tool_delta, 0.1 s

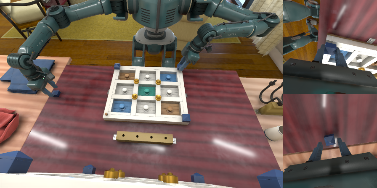R -491 556 385, 0 100 0, 0 0 -100, 47. L 216 526 522, -29 96 2, -7 0 -100, 31. Base. Camera 599, -2 84 54, 100 2 0

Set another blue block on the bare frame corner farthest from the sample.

R500500505500500500500 L501500505500500500470
